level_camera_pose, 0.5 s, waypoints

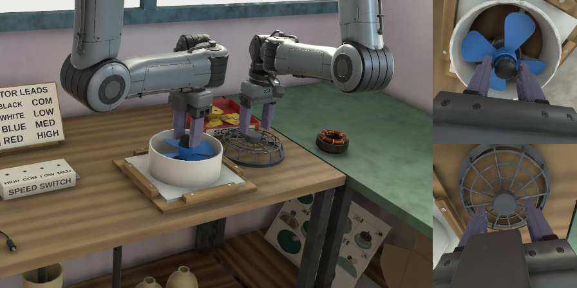R 168 620 1442, 0 100 0, 82 0 57, 62. L -5 591 1270, 0 100 0, 72 0 -70, 41. Base. Camera 696, 5 43 90, 99 -11 0
R542655611500600500582500557062 L499648568500600500572500430041 B500500500

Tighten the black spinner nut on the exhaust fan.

L499648567500600500597500477001
